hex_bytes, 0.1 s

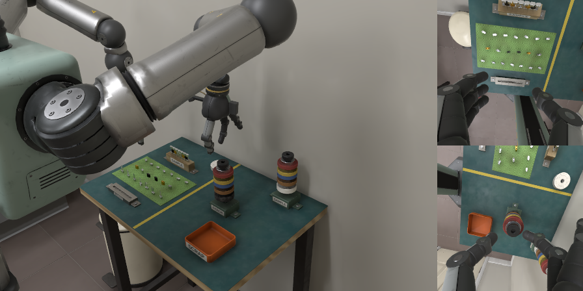R -32 554 986, -7 100 1, 47 3 88, 41, tips 0 -31 145, 23 102 129, 0 29 147, -23 102 129. L -295 593 1125, -1 100 0, 73 0 -68, 74, tips 0 47 145, 23 -44 147, 0 -44 147, -23 -44 147. Base. Camera 1530, -2 50 87, 100 5 0

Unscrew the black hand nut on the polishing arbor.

7CE80C7ED7ED7C1824AB380080080080080080080080080080080080080080080080080080069A800800800800800800800800800800800800800800800
